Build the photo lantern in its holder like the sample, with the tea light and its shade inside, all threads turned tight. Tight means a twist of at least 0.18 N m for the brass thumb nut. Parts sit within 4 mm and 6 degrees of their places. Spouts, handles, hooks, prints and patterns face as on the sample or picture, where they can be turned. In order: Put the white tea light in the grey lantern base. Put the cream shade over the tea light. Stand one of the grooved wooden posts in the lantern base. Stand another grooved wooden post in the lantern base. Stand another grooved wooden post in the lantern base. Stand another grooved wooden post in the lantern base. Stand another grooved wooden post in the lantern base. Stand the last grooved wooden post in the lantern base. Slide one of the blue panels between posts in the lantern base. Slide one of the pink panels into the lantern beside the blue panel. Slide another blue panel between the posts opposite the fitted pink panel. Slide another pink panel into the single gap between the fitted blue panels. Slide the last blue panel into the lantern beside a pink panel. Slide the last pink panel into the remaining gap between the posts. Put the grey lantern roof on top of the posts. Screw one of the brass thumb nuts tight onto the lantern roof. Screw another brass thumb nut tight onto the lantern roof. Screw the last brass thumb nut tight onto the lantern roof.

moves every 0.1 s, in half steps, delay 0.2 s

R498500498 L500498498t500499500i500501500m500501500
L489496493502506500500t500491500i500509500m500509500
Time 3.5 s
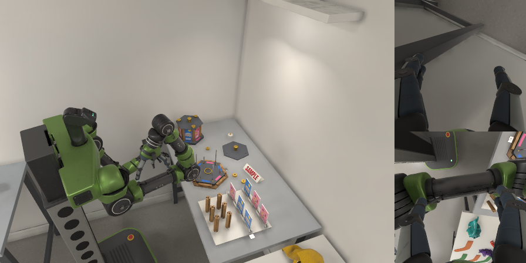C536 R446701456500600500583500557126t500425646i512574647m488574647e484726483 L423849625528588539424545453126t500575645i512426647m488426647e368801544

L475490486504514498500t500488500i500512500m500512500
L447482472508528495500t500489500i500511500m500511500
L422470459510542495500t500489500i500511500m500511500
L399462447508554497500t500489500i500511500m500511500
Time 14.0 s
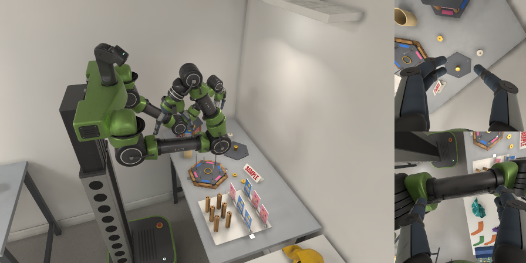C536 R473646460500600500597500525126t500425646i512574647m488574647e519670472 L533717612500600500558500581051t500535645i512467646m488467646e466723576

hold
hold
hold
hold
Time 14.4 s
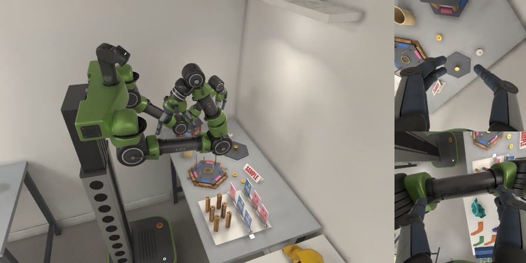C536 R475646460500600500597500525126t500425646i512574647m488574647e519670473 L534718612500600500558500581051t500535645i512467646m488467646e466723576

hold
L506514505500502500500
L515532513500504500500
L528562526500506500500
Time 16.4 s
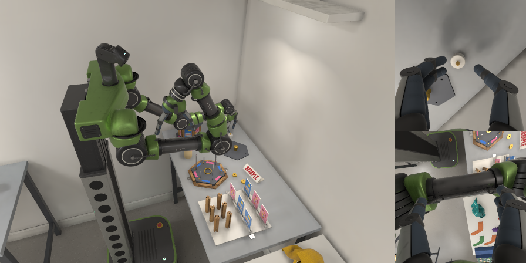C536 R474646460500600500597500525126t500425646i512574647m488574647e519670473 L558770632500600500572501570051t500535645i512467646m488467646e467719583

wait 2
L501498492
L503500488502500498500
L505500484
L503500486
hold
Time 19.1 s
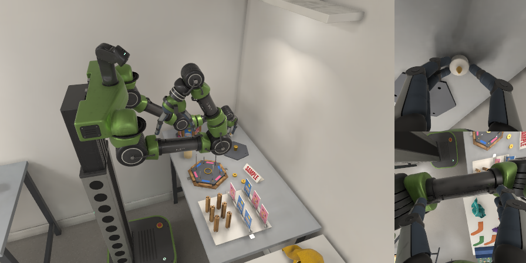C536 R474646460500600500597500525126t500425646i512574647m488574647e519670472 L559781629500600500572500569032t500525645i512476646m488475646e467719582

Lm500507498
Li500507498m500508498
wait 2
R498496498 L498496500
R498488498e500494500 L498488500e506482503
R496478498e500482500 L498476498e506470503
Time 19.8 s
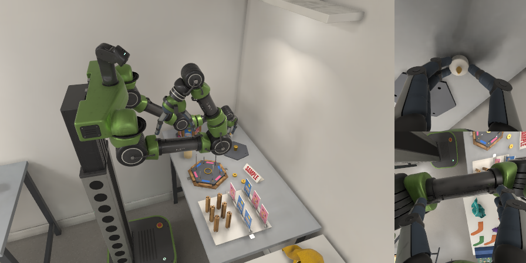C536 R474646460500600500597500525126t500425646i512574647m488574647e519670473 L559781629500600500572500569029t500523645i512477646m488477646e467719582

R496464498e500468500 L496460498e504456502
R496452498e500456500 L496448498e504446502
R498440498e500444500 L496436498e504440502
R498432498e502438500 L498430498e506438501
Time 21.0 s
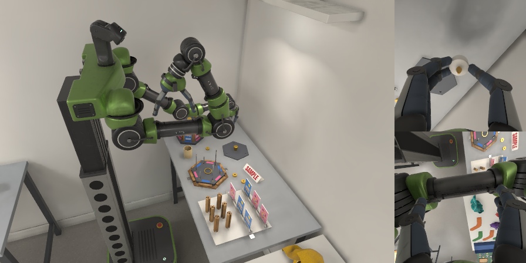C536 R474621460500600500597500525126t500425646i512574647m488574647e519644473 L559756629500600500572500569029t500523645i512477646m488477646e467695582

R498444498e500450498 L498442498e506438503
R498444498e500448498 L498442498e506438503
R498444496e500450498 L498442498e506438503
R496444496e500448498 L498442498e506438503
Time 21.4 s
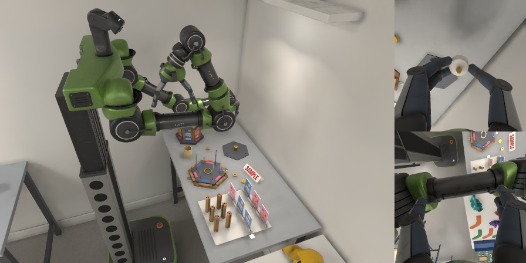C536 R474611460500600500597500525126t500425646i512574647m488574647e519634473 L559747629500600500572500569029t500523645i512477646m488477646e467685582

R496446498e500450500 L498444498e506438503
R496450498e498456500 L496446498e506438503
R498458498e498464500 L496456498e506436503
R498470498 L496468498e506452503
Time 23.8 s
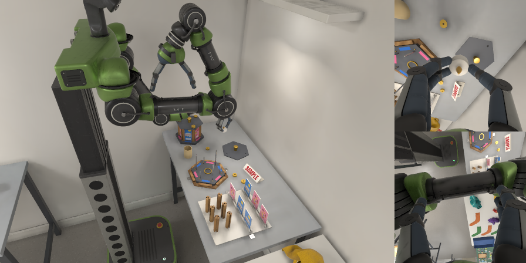C536 R474597460500600500597500525126t500425646i512574647m488574647e519622473 L538737582500600500580500559029t500523645i512477646m488477646e439695558

L436510361498510502500
L436512361498510502500
L436512361498510500500
L440510369498510500500
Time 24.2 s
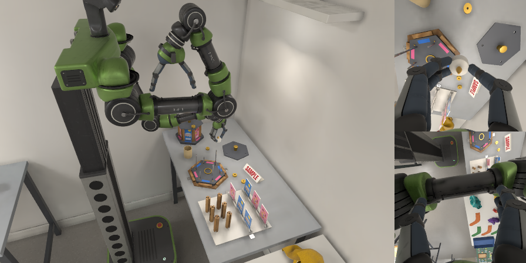C536 R474597460500600500597500525126t500425646i512574647m488574647e519622473 L527739558500600500584500554029t500523645i512477646m488477646e427700552

L446510382500510500500
L456508407
L469504440498506500500
L483502467
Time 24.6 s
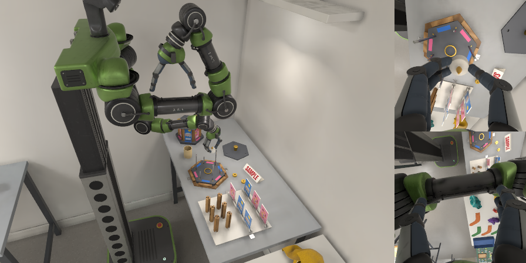C536 R474597460500600500597500525126t500425646i512574647m488574647e519622473 L518741537500600501587499549029t500523645i512477646m488477646e420701548

hold
hold
L498498500
hold
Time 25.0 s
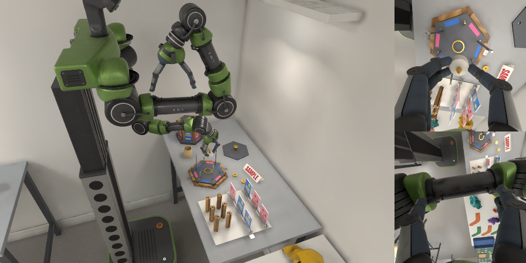C536 R474597460500600500597500525126t500425646i512574647m488574647e519622472 L516741533500600500588500548029t500523645i512477646m488477646e418701548

hold
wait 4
L496516500
L496536500
L492570501502500500500
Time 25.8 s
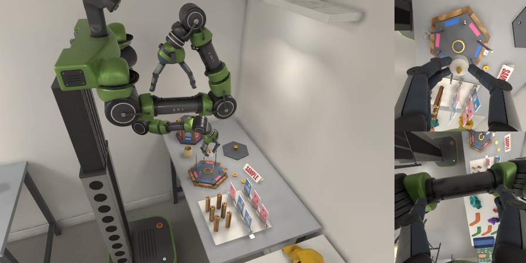C536 R474597460500600500597500525126t500425646i512574647m488574647e519622472 L516741533500600499588500548029t500523645i512477646m488477646e418701548

L490596501
L488618501
L488624501
L490606501500500500500
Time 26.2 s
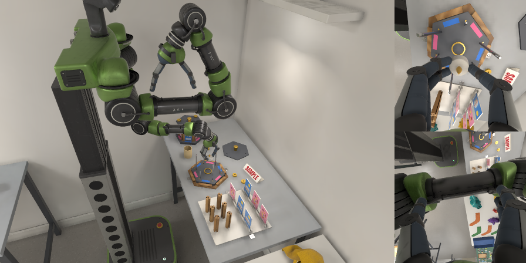C536 R474597460500600500597500525126t500425646i512574647m488574647e519622472 L515754533500600500588500548029t500523645i512477646m488477646e416702548

L492582501
L496548498
hold
L498506500
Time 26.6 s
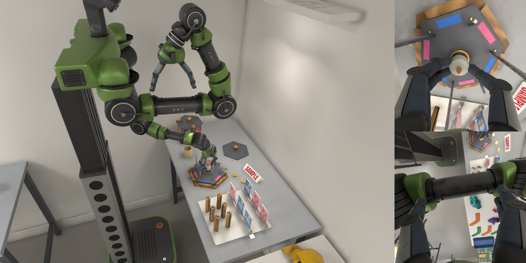C536 R474597460500600500597500525126t500425646i512574647m488574647e519622472 L514771533499600500588500548029t500523645i512477646m488477646e417702548

hold
hold
hold
hold
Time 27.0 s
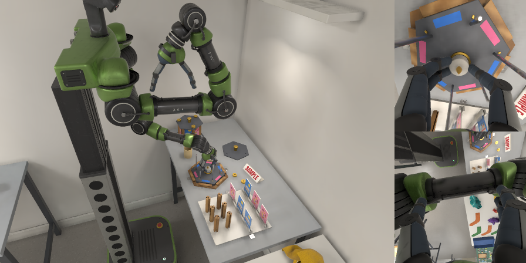C536 R474597460500600500597500525126t500425646i512574647m488574647e519622472 L514773533500600500588500548029t500523645i512477646m488477646e417702548

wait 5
L500500498t500493499i500508498m500508498
L500502498
L502506496
L500508498
L500508498
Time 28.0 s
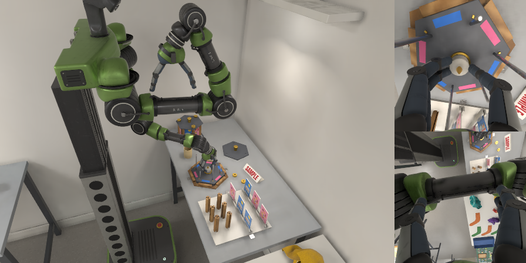C536 R474597460500600500597500525126t500425646i512574647m488574647e519622472 L514773533500600500588500548029t500523645i512478646m488477646e417702548

L498508500
L498508500
L498506500
hold
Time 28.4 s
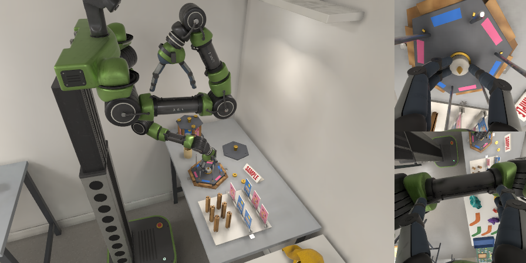C536 R474597460500600500597500525126t500425646i512574647m488574647e519622472 L514775532500600500588500548029t500523645i512478646m488477646e418702548

L498498500
hold
hold
hold
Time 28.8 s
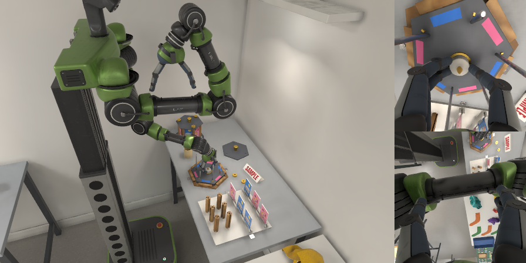C536 R474597460500600500597500525126t500425646i512574647m488574647e519622472 L514775532500600500588500548029t500523645i512478646m488477646e418702548

hold
hold
Lt500495499i500503499m500504499
Lt500499500i500501500m500501500
Lt500501500i500499500m500499500
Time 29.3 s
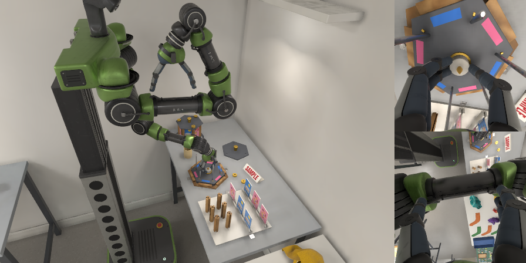C536 R474597460500600500597500525126t500425646i512574647m488574647e519622472 L514775532500600500588500548029t500524646i512478646m488477646e418702548

Lt500503500i500497500m500497500
Lt500504500i500496500m500496500
Lt500508500i500493500m500493500
Lt500507500i500493500m500493500
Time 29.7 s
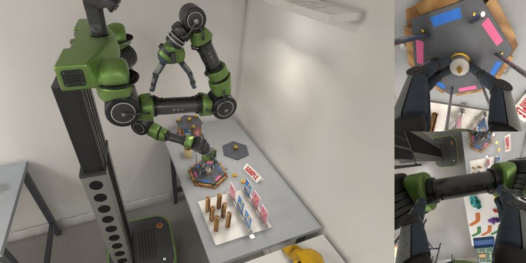C536 R474597460500600500597500525126t500425646i512574647m488574647e519622472 L514775532500600500588500548035t500526646i512475646m488475646e418702548

L498498500
hold
hold
hold
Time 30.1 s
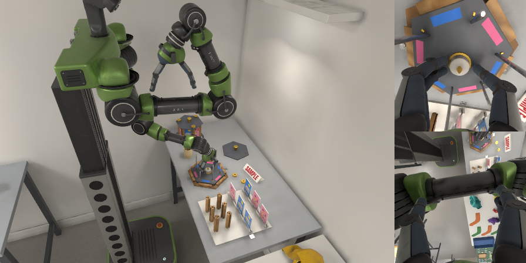C536 R474597460500600500597500525126t500425646i512574647m488574647e519622472 L514775532500600500588500548048t500533646i512468646m488468646e418702548

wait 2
L498498500
L498494500
L498488500
L498476500
L498460500
L498440500
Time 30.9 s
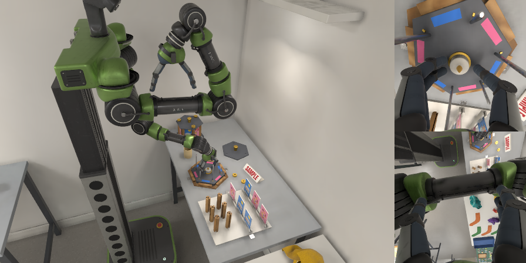C536 R474597460500600500597500525126t500425646i512574647m488574647e519622472 L514774532500600500588500548048t500533646i512468646m488468646e417702548

L496420502
L493398507500498500500t500507500i500492500m500493500
L485380515t500512500i500488500m500488500
L474378528500496500500
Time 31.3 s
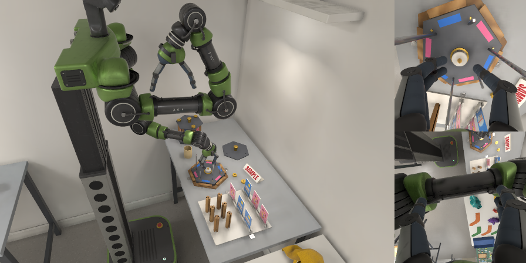C536 R474597460500600500597500525126t500425646i512574647m488574647e519622472 L514761533500600500588500548051t500534646i512467646m488467646e415702549

L460392550500496500500
L444426569500494500500
L429470588m500499500
L420514597500494500500
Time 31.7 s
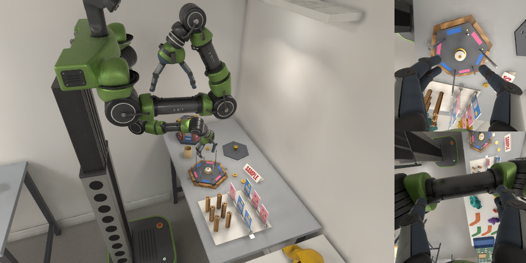C536 R474597460500600500597500525126t500425646i512574647m488574647e519622472 L509743540501600500586500550071t500545646i512457646m488456647e410703551

L419546601500494500500
L419564601500494500500
L420574601500494500500
L424572595
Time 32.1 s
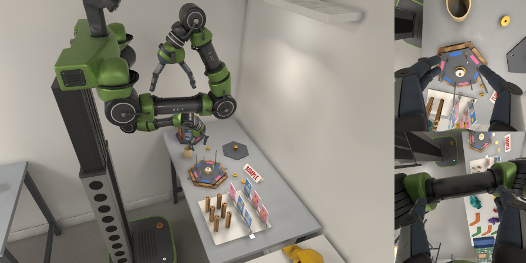C536 R474597460500600500597500525126t500425646i512574647m488574647e519622472 L495748557500600499585500553072t500545646i512456646m488456647e394703553

L431566582502496500500
L445552563502496500500
L463534541
L482518522
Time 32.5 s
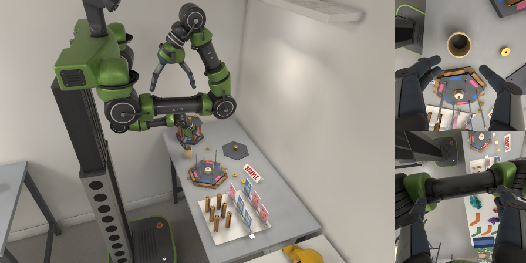C536 R474597460500600500597500525126t500425646i512574647m488574647e519622472 L484760572500600499583500556072t500545646i512456646m488456647e383701550

hold
L496502502
hold
hold
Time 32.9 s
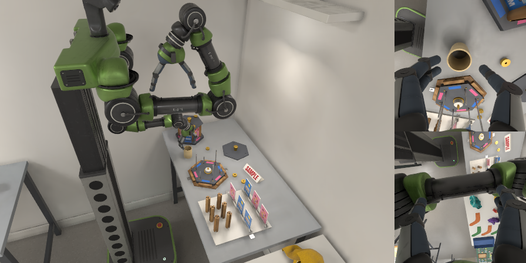C536 R474597460500600500597500525126t500425646i512574647m488574647e519622472 L482762575500600500583500556072t500545646i512456646m488456647e382701549

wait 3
L498510498
L498522498
L498538498
L498548498t500496500i500504500m500504500
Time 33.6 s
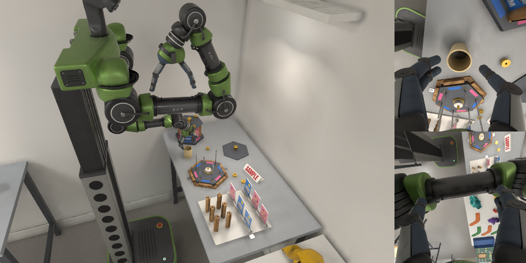C536 R474597460500600500597500525126t500425646i512574647m488574647e519622472 L481764575500600500583500556072t500545646i512456646m488456647e382701549

L498544498t500489500i500512500m500512500
L498532498t500488500i500512500m500512500
L498516500t500497500i500502500m500502500
Lt500496499i500503500m500503500
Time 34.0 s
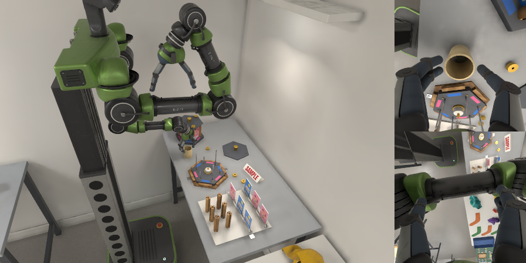C536 R474597460500600500597500525126t500425646i512574647m488574647e519622472 L482771575500600500583500556055t500537646i512465646m488465647e383701549

Lt500494499i500505500m500504500
hold
Lm500505499
Lt500494499i500505499
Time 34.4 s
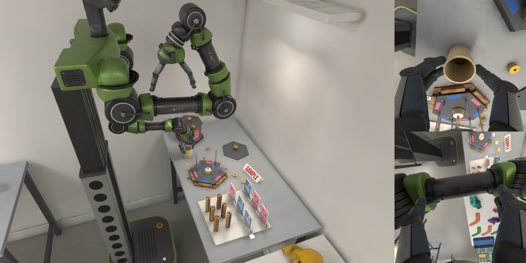C536 R474597460500600500597500525126t500425646i512574647m488574647e519622472 L481772575500600500583500556050t500534645i512466647m488467647e383701549

hold
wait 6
L500490498
L503480494
L514458479500502500500
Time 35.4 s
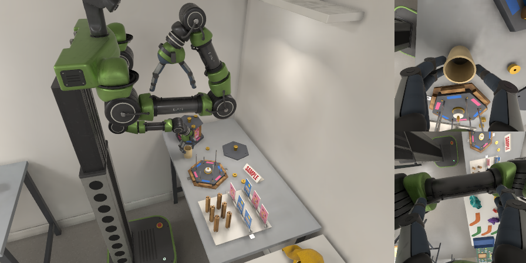C536 R474597460500600500597500525126t500425646i512574647m488574647e519622472 L481772575500600500583500556050t500534645i512467647m488467646e383701549

L529440459500504500500
L547422436500506500500
L561414418500508500500
L572410407500508500500
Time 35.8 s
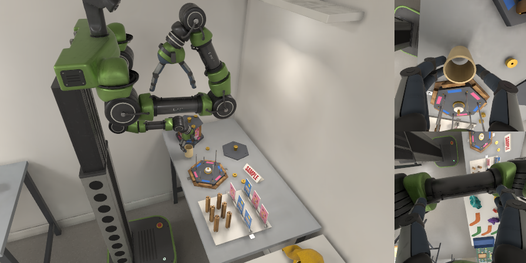C536 R474597460500600500597500525126t500425646i512574647m488574647e519622472 L485765570500600500584500555050t500534645i512467647m488467646e385701551

L576412401498508500500
L577424397498508500500
L579444395498510500500
L577482397500510500500
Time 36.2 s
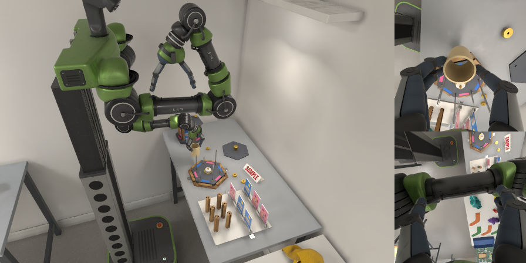C536 R474597460500600500597500525126t500425646i512574647m488574647e519622473 L497750555500600500586500551050t500534645i512467647m488467646e398703553

L572518403500508500500
L556550423500506500500
L537568447
L518574472
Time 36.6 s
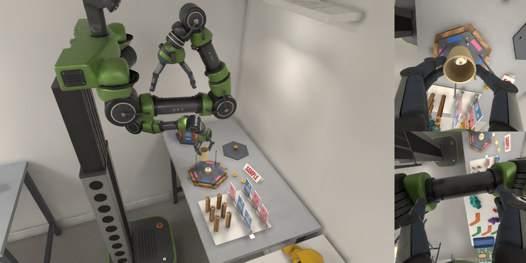C536 R474597460500600500597500525126t500425646i512574647m488574647e519622473 L510748538500600501589500546050t500534645i512467647m488467646e412702550

L507568487498502498500
L500550498
L498530500
hold
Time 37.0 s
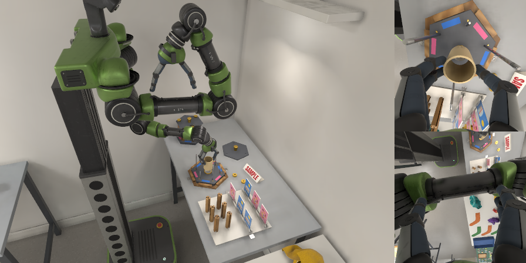C536 R474597460500600500597500525126t500425646i512574647m488574647e519622472 L514760532500600500589500545050t500534645i512467647m488467646e415702549

hold
L498500500
hold
hold
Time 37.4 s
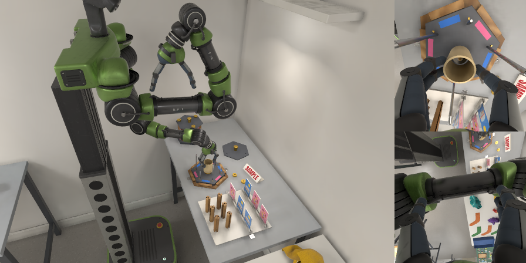C536 R474597460500600500597500525126t500425646i512574647m488574647e519622472 L514763532500600500589500545050t500534645i512467647m488467646e415702549

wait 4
L498500500
L498502500
L498506500502500502500
L498508500
L498508500
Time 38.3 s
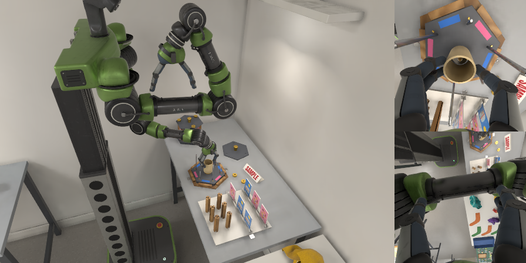C536 R474597460500600500597500525126t500425646i512574647m488574647e519622472 L514763533500600500589500545050t500534645i512467647m488467646e415702549

L498508500
L498508500
L498508500
L498506500
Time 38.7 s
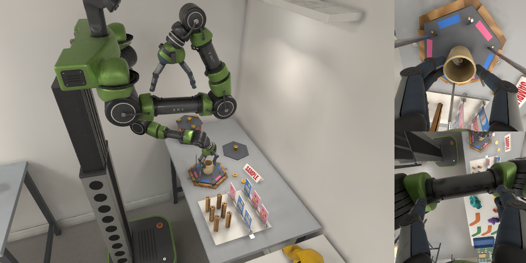C536 R474597460500600500597500525126t500425646i512574647m488574647e519622472 L514765532499600501589500545050t500534645i512467647m488467646e416702549

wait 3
Lt500497500i500503500m500502500
Lt500501500i500501500m500500501
Lt500502500i500498500m500498500
Lt500503500i500497500m500497500
Lt500503500i500496500m500496500
Lt500507500i500492500m500492500
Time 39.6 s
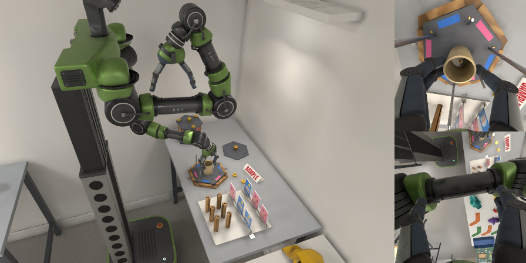C536 R474597460500600500597500525126t500425646i512574647m488574647e519622472 L514766532499600501589500545053t500536645i512465647m488466647e416702549

Lt500507500
hold
Li500498500
hold
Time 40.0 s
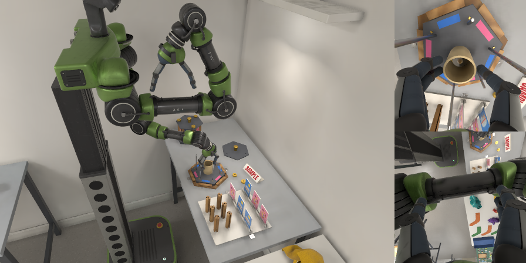C536 R474597460500600500597500525126t500425646i512574647m488574647e519622472 L514766532499600501589500545067t500542645i512459647m488459647e416702549

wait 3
L498498500
L498494500
L498486500
L498474500
L498456498
L501440486500504500500t500492500i500508500m500508500
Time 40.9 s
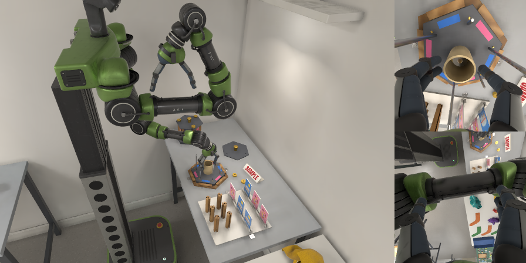C536 R474597460500600500597500525126t500425646i512574647m488574647e519622472 L514765532499600501589500545069t500544645i512458647m488458647e416702549

L505426463500508500500t500488500i500512500m500512500
L512422435500514500500t500488500i500512500m500512500
L520424406500518500500t500489500i500512500m500512500
L526440383500522500500t500493499i500506499m500506499
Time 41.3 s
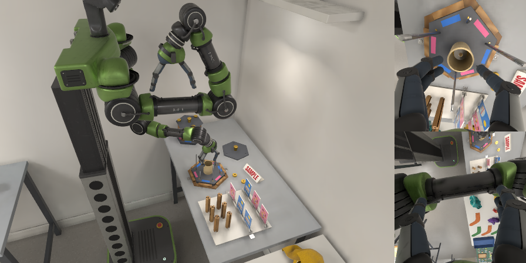C536 R474597460500600500597500525126t500425646i512574647m488574647e519622472 L515754529500600501591500542053t500535646i512465647m488465647e417702547

L531462367500524500500t500497500i500503500m500503500
L530486357500524500500t500494499i500505499m500505499
L531504353498524500500t500485496i500512497m500512497
L531514351498526498500t500496499i500503499m500503499
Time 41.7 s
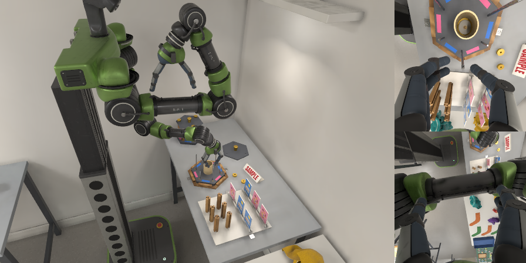C536 R474597460500600500597500525126t500425646i512574647m488574647e519622473 L520745509500600501595500530037t500527645i512473646m488473646e427699540

L531518351498526498500t500504501i500498501m500498501
L528522361498524498500
L524524379498520500500
L518522412498514500500
